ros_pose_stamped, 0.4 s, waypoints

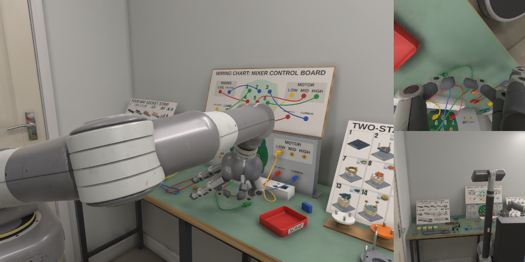R 612 -179 47, 17 35 -92, -67 73 15, 16, tips 0 -21 158, 30 119 162, 0 19 160, -30 125 157. Base. Camera 47 -651 416, 65 73 -22, 75 -66 -1
pose: {position: {x: 0.6115, y: -0.1787, z: 0.0469}, orientation: {x: -0.343, y: 0.918, z: 0.135, w: 0.146}}
gripper: {position: 0.0164}
thumb: {thumb_x: 0.0000, thumb_y: -0.0211, thumb_z: 0.1578}
index: {index_x: 0.0303, index_y: 0.1189, index_z: 0.1620}
middle: {middle_x: 0.0000, middle_y: 0.0187, middle_z: 0.1603}
ring: {ring_x: -0.0303, ring_y: 0.1247, ring_z: 0.1570}
base: {forward: 0.0000, left: 0.0000, turn_left: 0.000}

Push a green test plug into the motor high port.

pose: {position: {x: 0.6252, y: -0.1813, z: 0.0493}, orientation: {x: -0.137, y: 0.960, z: 0.110, w: 0.217}}
gripper: {position: 0.0163}
thumb: {thumb_x: 0.0000, thumb_y: -0.0211, thumb_z: 0.1579}
index: {index_x: 0.0303, index_y: 0.1244, index_z: 0.1564}
middle: {middle_x: 0.0000, middle_y: 0.0182, middle_z: 0.1604}
ring: {ring_x: -0.0303, ring_y: 0.1248, ring_z: 0.1572}
base: {forward: 0.0002, left: 0.0000, turn_left: 0.000}
